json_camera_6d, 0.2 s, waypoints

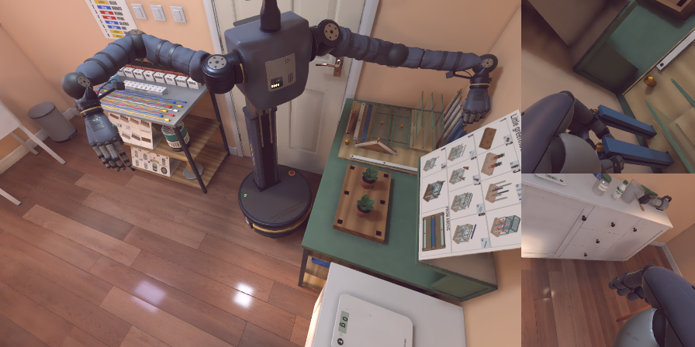R -447 -68 802, 8 61 79, 46 68 -57, 96, tips 15 -12 123, 21 106 124, 4 106 125, -13 107 122, -28 104 102. L 843 -212 1023, 24 64 73, 37 -75 54, 3, tips 15 -34 124, 15 -62 125, 6 -44 70, -10 -40 62, -21 -39 56. Base. Camera 913, -8 -61 -79
{"right": {"position": [-0.447, -0.068, 0.802], "rotation": [0.883, -0.409, 0.230, 0.463, 0.678, -0.571], "gripper": 0.096, "thumb": [0.015, -0.012, 0.123], "index": [0.021, 0.106, 0.124], "middle": [0.004, 0.106, 0.125], "ring": [-0.013, 0.107, 0.122], "little": [-0.028, 0.104, 0.102]}, "left": {"position": [0.843, -0.212, 1.023], "rotation": [-0.899, -0.142, 0.415, 0.370, -0.753, 0.544], "gripper": 0.003, "thumb": [0.015, -0.034, 0.124], "index": [0.015, -0.062, 0.125], "middle": [0.006, -0.044, 0.070], "ring": [-0.010, -0.040, 0.062], "little": [-0.021, -0.039, 0.056]}, "base": [0.000, 0.000, 0.000]}

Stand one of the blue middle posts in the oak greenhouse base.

{"right": {"position": [-0.447, -0.068, 0.802], "rotation": [0.883, -0.409, 0.229, 0.463, 0.678, -0.571], "gripper": 0.096, "thumb": [0.015, -0.012, 0.123], "index": [0.021, 0.106, 0.124], "middle": [0.004, 0.106, 0.125], "ring": [-0.013, 0.107, 0.122], "little": [-0.028, 0.104, 0.102]}, "left": {"position": [0.841, -0.219, 1.012], "rotation": [-0.898, -0.143, 0.416, 0.371, -0.752, 0.544], "gripper": 0.000, "thumb": [0.016, -0.051, 0.118], "index": [0.018, -0.046, 0.120], "middle": [0.006, -0.044, 0.067], "ring": [-0.010, -0.040, 0.059], "little": [-0.020, -0.039, 0.055]}, "base": [0.000, 0.000, 0.000]}
